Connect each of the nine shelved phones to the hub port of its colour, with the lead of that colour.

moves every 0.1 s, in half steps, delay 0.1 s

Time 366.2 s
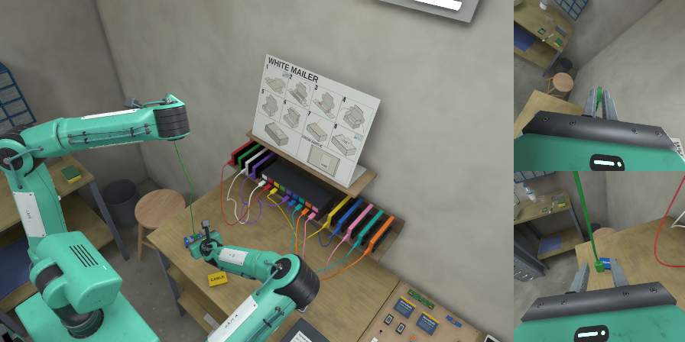C544 R438773449451550571582499557040e517692355 L428645459460546579554442561012e357636410

hold
R499498499
R499498499500500500460
R499500499500498500500
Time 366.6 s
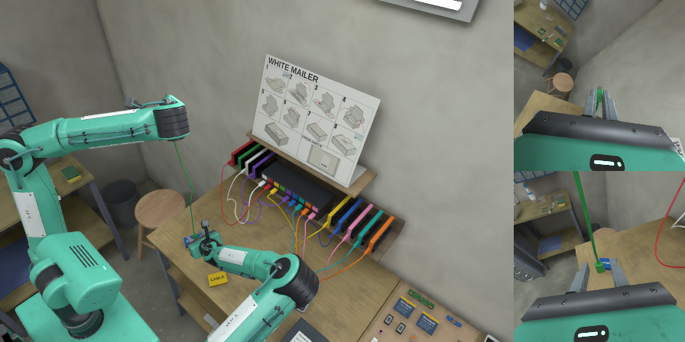C544 R438774449451550572582499557040e516692355 L428645459460546579554442561012e357636410

R500502500501496499500
hold
R499498499
hold
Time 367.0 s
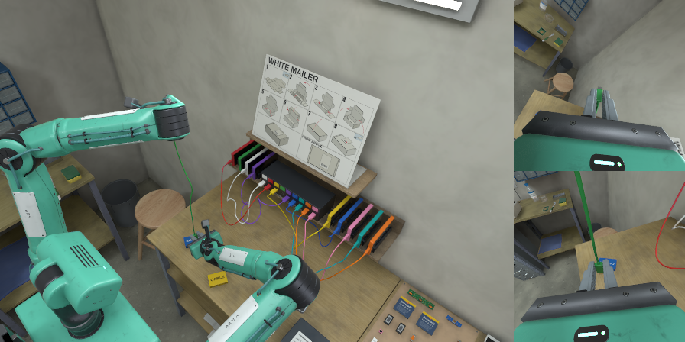C544 R438774449450550571581498558015e517693355 L428645459460546579554442561012e357636410

hold
hold
R501498499499498499500 L501506501499502499500
R507496499499494493500 L504514504499506496500
R516494502499490487500 L507528510500512492500
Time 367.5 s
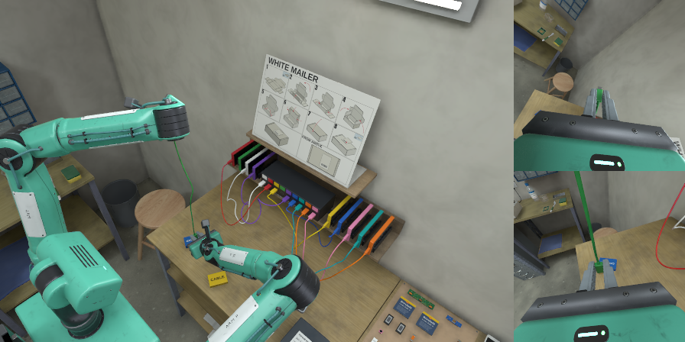C544 R438774449450550570581498559015e517693355 L428646459461547579555442561012e357636410

R520492503499486482500 L511538514500516489500e479514545
R524490502498482477500 L515548522500518486500e477522563
R530488502498480474500 L518556527500522483500e474524566
R532488502499478473500 L519558526500524483500e471530574
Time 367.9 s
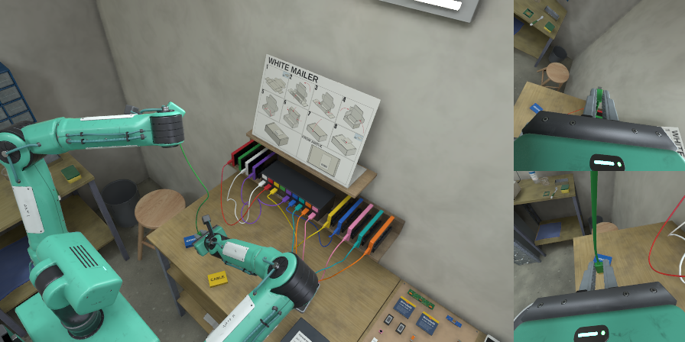C544 R443772450450558565573489567015e515687354 L431654463474549583556438554012e352639419

R532486502499478473500 L518556522500524483500e475536579
R534488504497480473500 L519556523500522483500e479546583
R534488504497480473500 L519556523500522483500e478548576
R532488502498480474500 L518556525500522483500
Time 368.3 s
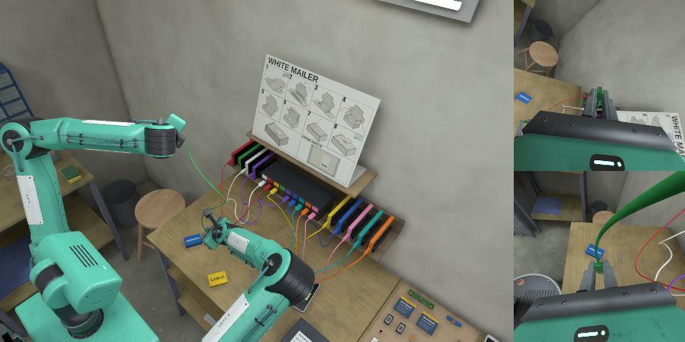C544 R450770451453569555557476578015e512681352 L436667469496550586556430544012e345647436

R532486502499478473500 L518556522502524484500e477548563
R532486502499478473500 L519556520502524484500e480558572
R534488504498480474500 L519556523499522484500
R534488504497480473500e481484507 L521556522500524483500
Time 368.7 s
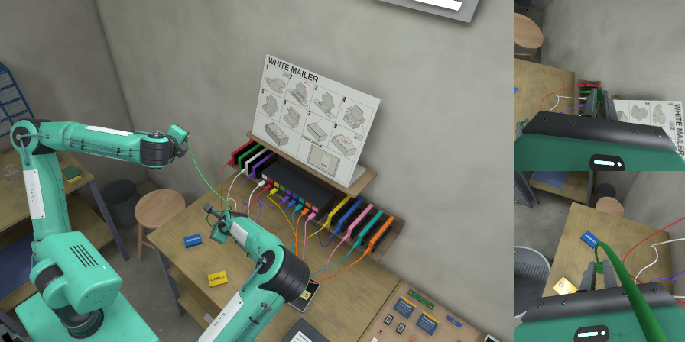C544 R458767452459578547538468587015e509677351 L440680475517549586554423533012e340658450

R535486502498478472500e479484506 L519554520500524483500
R535484502499478473500 L518552519500522483500
R535486502499480473500 L519554520500522483500
R537486504499480473500 L521554519500524483500
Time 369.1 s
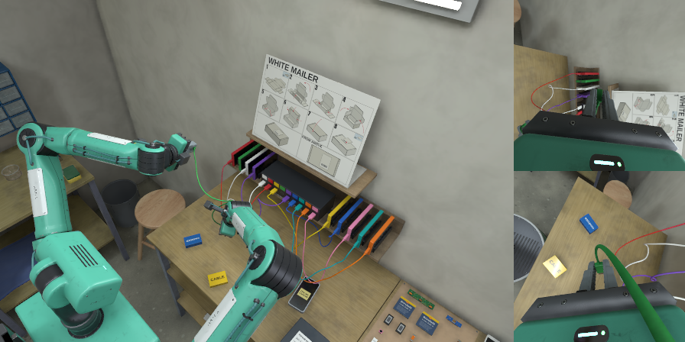C544 R466765453469586540516464592015e505673352 L444693480538545581548416524012e333669460

R537486504499480473500 L518554519502524484500
R534486504498478474500 L518552519502524484500e472558529
R535486502497478473500 L519554518500524483500e472558526
R535486502498480472500 L519554518500524483500
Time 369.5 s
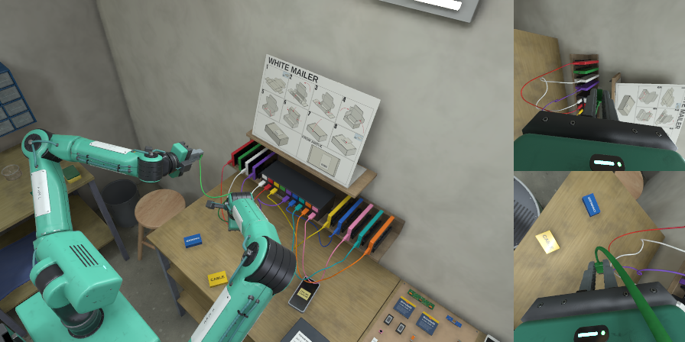C544 R474762454481592535493464593015e502671353 L448706486557539572541410516012e326682467

R537484504499480473500 L518552519500522483500
R537484504499478473500e503508506 L518552519500522483500
R537484504498478474500e505510506 L519552518500524483500
R537484504498480474500e504510507 L519550518500524483500
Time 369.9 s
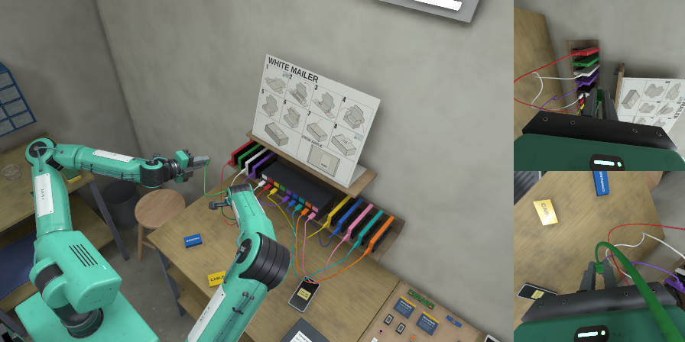C544 R482759455496595531471469590015e499670354 L452718490573530561531405509012e321697473

R535482505499480473500e505510506 L515550519500522483500
R537484504499480473500e500506506 L515552519500522483500
R537484504499478473500e494500505 L516550517503524483500
R535484505499478473500e500504506 L516550517503524483500
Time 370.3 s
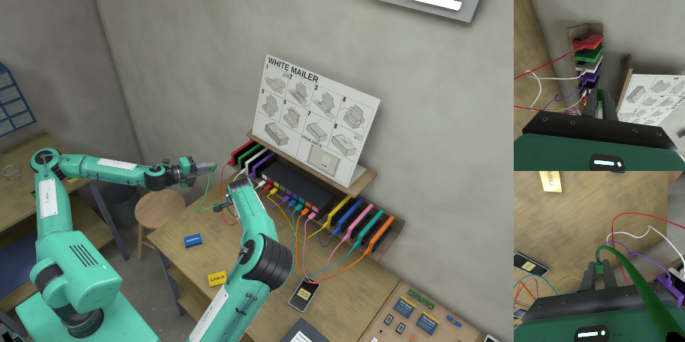C544 R490756457510595530451478584015e500671354 L456731495586519547520402505012e316711476

R535482505498480474500e508510506 L515550516500522483500
R535482505498482474500e503508506 L515548516500522483500
R537484507499482476500 L515544519502520484500e505578509
R536486512499484479500e505514509 L518536522502516487500
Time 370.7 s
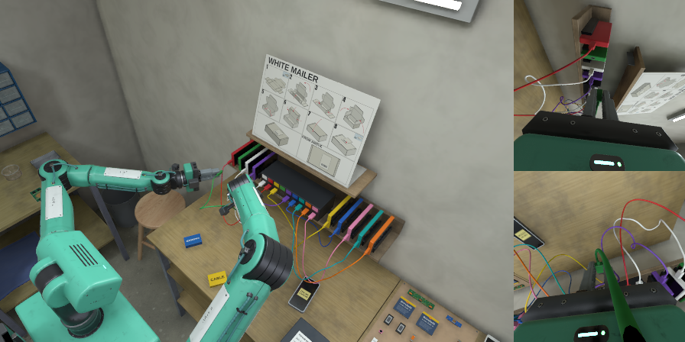C544 R498752459524592532435491576015e500671355 L460742500595507531507400501012e315726478

R536488521499488484500e517530515 L526526525502512490500
R540496528500494492500 L533518532502508496500
R540498534500498497500 L534506536
R534496534 L533498532
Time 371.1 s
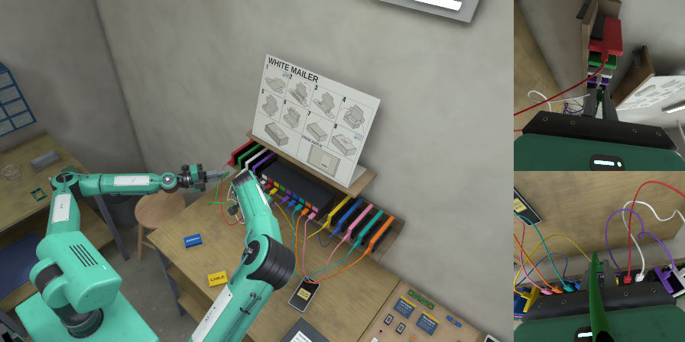C544 R507750464532589533428500569015e502675357 L466750506598501521500400500012e320742479

R529496528501500499500 L529496528
R522498520 L522496520
R515500513 L514498512
R507498507 L508498503
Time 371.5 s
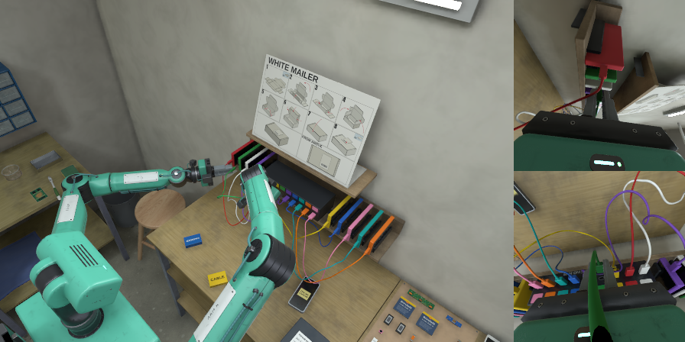C544 R513750470532589533428500569015e503681362 L472750513598501521501400500012e327745481

hold
hold
R500502500
hold
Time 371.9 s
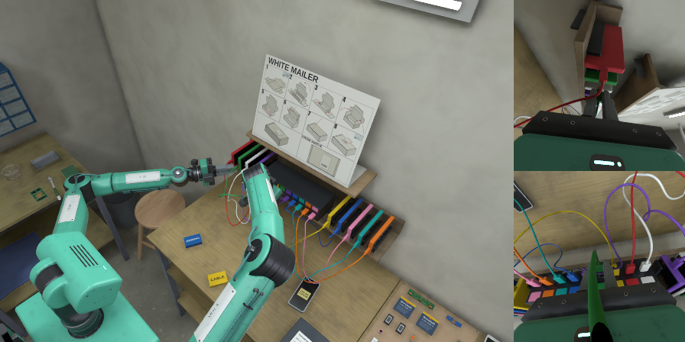C544 R514750471532589533428500569015e503681362 L473750514598500521500400500012e328745482

hold
hold
hold
hold
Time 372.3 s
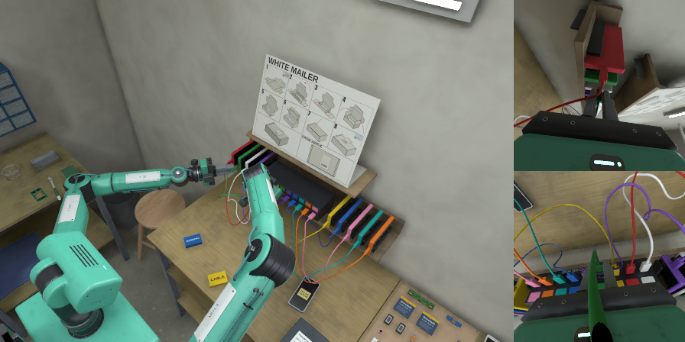C544 R514750472532589533428500569015e503682362 L473750514598501521500400500012e328745482

hold
hold
hold
hold
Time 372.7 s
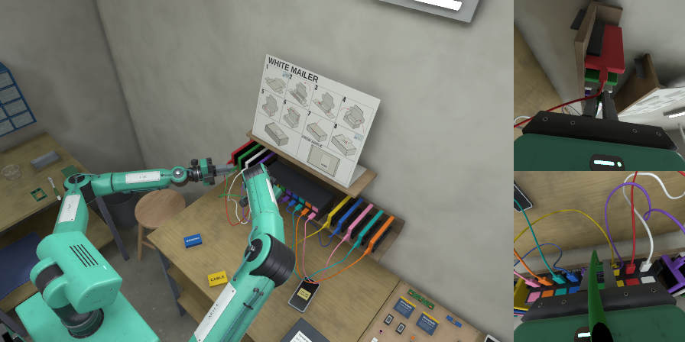C544 R514750472532589533428500569015e503682362 L473750514598501521500400500012e328745482

hold
hold
R506496503
R511492509
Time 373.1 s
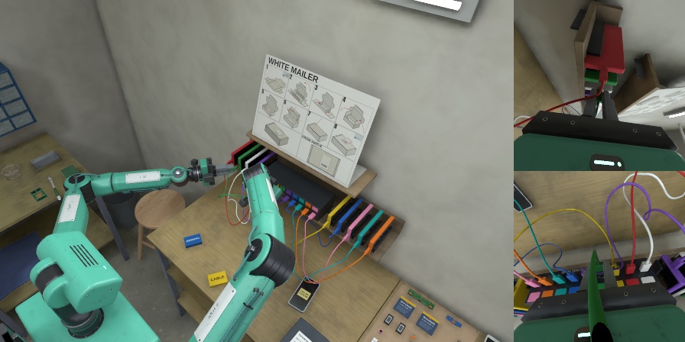C544 R514750472532589533428500569015e503682362 L473750514598500521500400500012e328745482

R512494510
R510496507
R506498503 L500496497
R506502503
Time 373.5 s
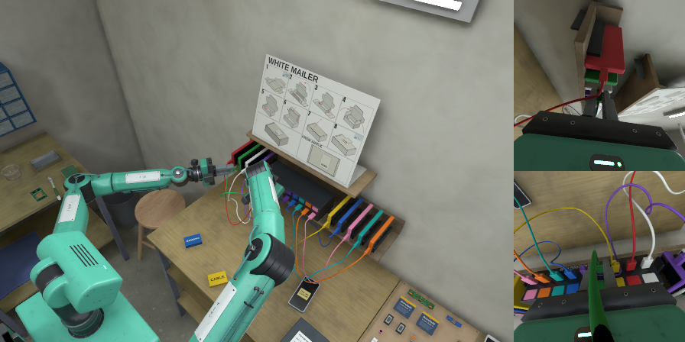C544 R516749474532589533428501569015e503684364 L473750514598500521500400500012e328745482

R506506503
R504510502
hold
R504510502
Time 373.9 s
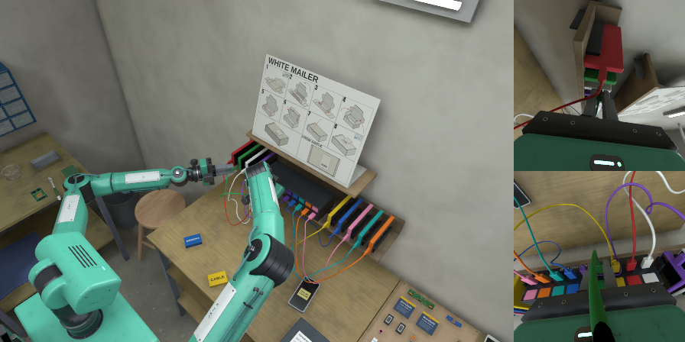C544 R516749474532588534428500569015e503684364 L473750514598500521500400500012e328745482

hold
hold
R508506506
R511502509
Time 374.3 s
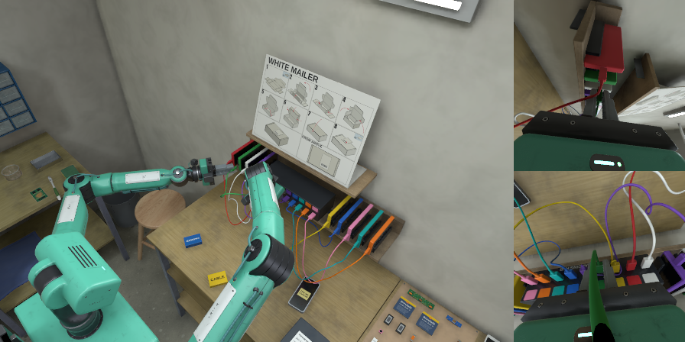C544 R516750474533588534428500569015e503684364 L473750514598500521500400500012e328745482

R514500515
R519500520
R519502518
hold
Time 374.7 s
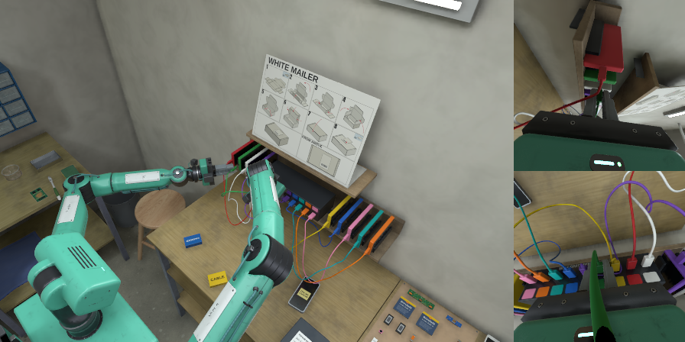C544 R518749475531590532428501569015e502686366 L473749514598500521500400500012e328745482

R512502510
R510502507
hold
hold
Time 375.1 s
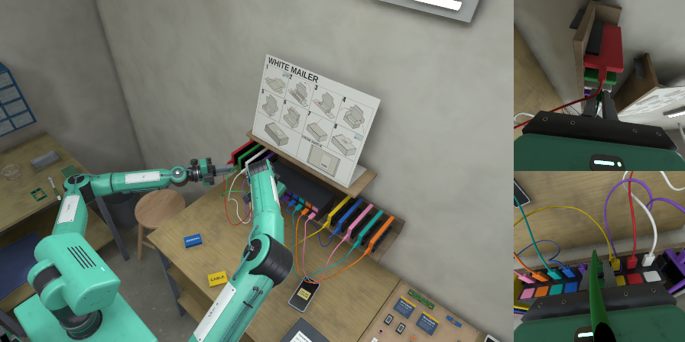C544 R518749475531589532428501569015e502686366 L473750514598500521500400500012e328745482

hold
L504500507499500499500
L508500517
L509502516
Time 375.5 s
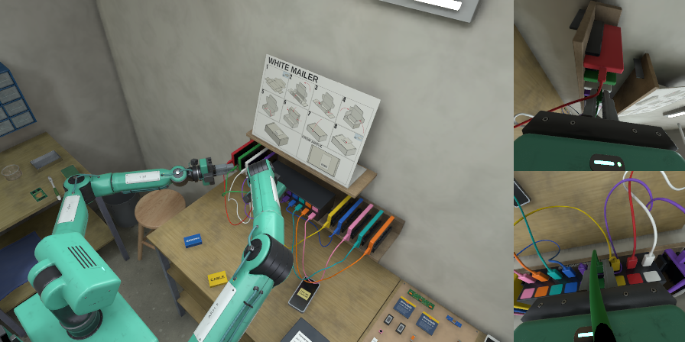C544 R518749475532589532428501569015e502686366 L473750515598500521500400500012e329746482

L510500510
L508498503
L507498499
L509498497
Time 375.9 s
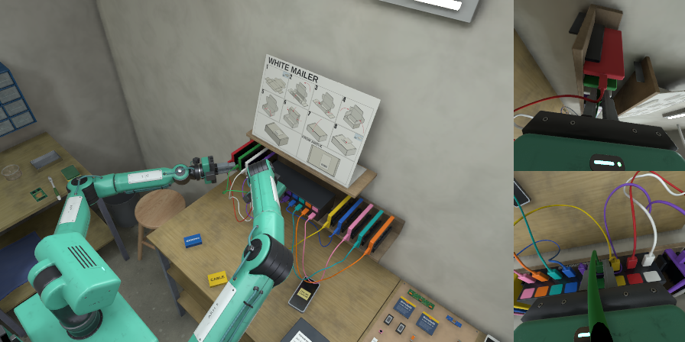C544 R518749475532589532428501569015e502686366 L474750517598500521500400501012e331748482

L511498495
hold
hold
L510498502
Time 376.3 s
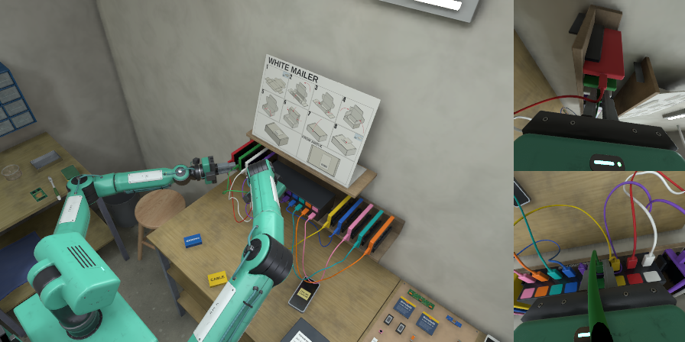C544 R518749475532589532428501569015e503686366 L474750517597500522500400501012e331747482

L510500507
L514500515
L519500520
L519498518
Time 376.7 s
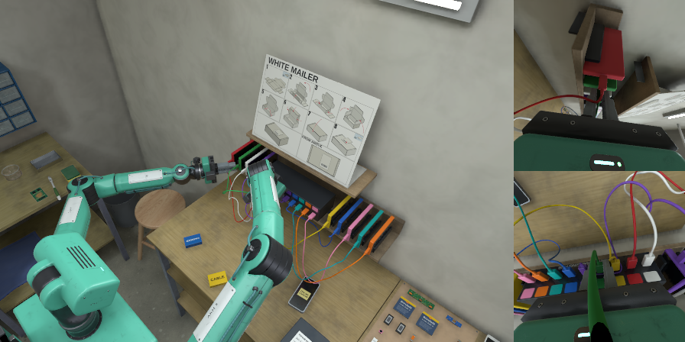C544 R518749475532589532428501569015e503686366 L475750517598500520500400501012e332748482

hold
L512498510
L511498509
hold
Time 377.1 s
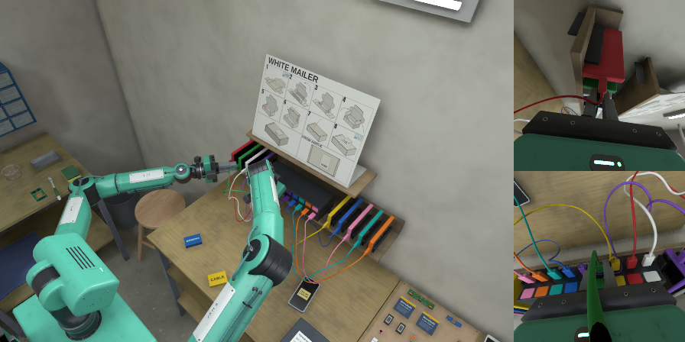C544 R518749475532589532428501569015e503686366 L475750518598500520500400501012e333749482

L511498509
hold
hold
R503502500500500500500 L503500500500500500500
hold
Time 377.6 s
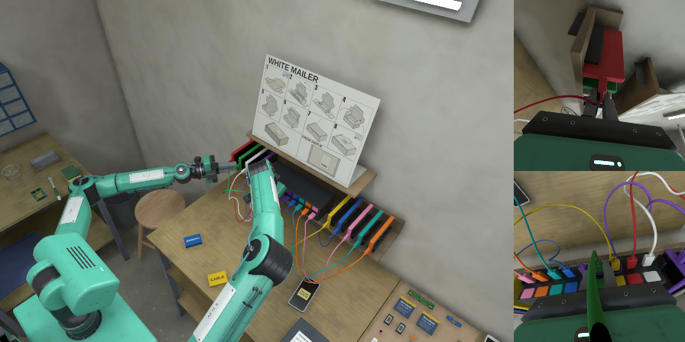C544 R518749475532589532428501569015e503686366 L475750518598500520500400501012e332748482

hold
hold
R500498497 L500498497
hold
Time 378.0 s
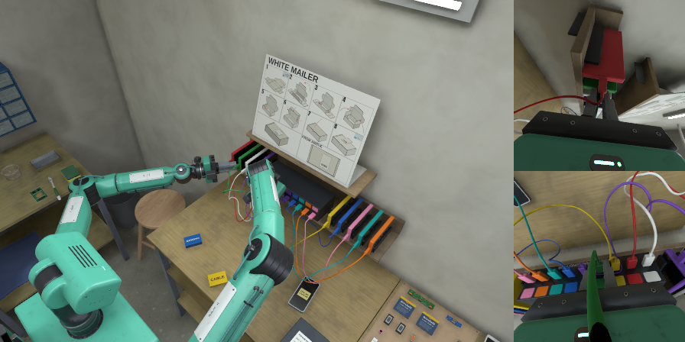C544 R518749475532589532428501569015e503686366 L475750518598500520500400501012e332748482

hold
hold
hold
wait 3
R500498497500500500510 L500496497500500500510
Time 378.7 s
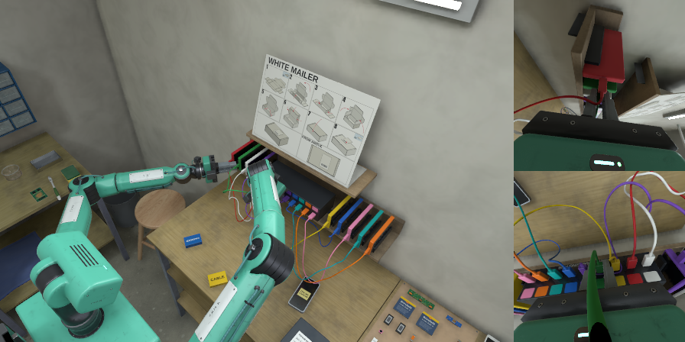C544 R518749475532589532428501569015e503685365 L475750518598500521500400501012e331748482

R503500500501500499506 L504498502500500500508
R508502506504500499500 L510498505
hold
R503500500
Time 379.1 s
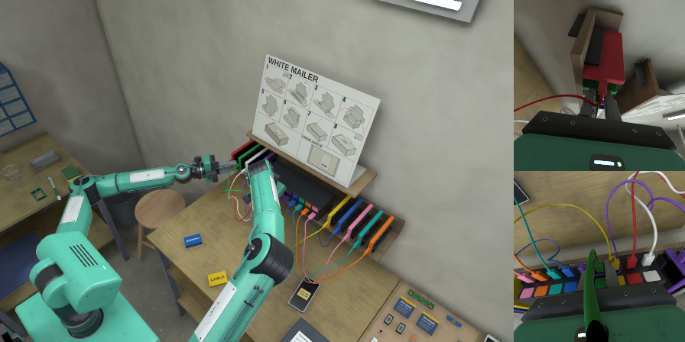C544 R518750476532589533428501569021e503686366 L476750519598500521500400501020e332748482

R497496494 L496496496
R495492491 L489496491
R492484488 L481496488
R489474483 L469498485
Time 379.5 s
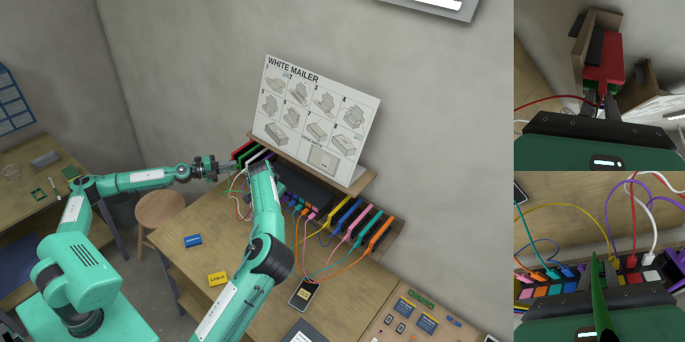C544 R518749475533589533428500569021e503685365 L475750518598500521500400501019e331748482

R485468478 L461498485
R484466480 L462496483
R488472484 L472496488
R492482488 L482496492
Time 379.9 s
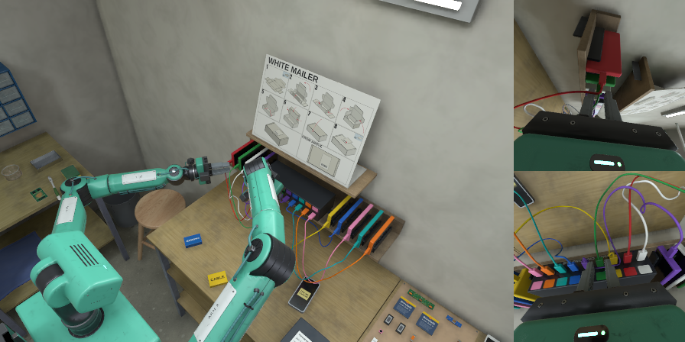C544 R515743472533588534428500569021e503680361 L468750516598500521500400501020e324748480

L492498494
hold
R500498497 L500498497
hold
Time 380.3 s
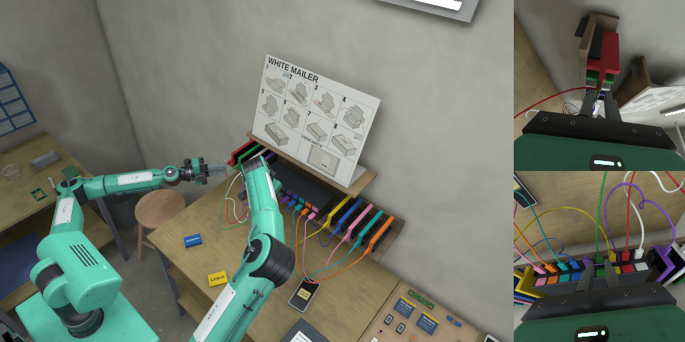C544 R514741471532588534428500569021e502679360 L465750515598500521500400501020e321748479

hold
hold
hold
R502498496 L502496496
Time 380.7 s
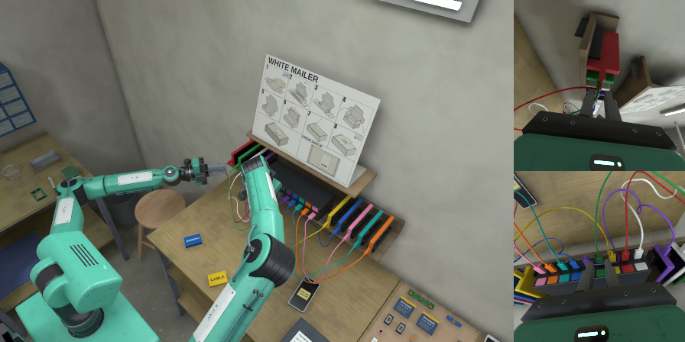C544 R514741471532588534428500569021e502679360 L465750515598500521500400501020e321748479

hold
hold
hold
hold
